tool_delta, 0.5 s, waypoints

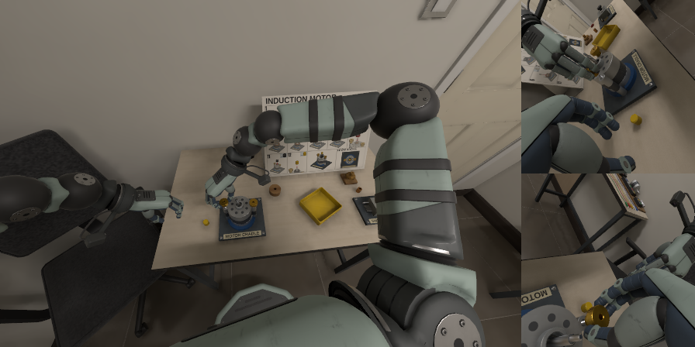R -107 442 254, 0 100 -1, -87 0 -49, 18, tips 13 23 104, 20 54 105, 5 54 105, -8 36 47. L -253 451 213, 1 100 -1, -89 0 -45, 31, tips 13 -17 104, 20 -61 106, 5 -61 105, -8 -33 55. Base. Head -16 51. Camera 561, 0 78 63, 100 0 0

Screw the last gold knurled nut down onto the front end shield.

R499501504499500500486t501511498i499492497m500496498r500499501 L500500500500500500499t500500500i500500500m500500500r500500500 B500500500
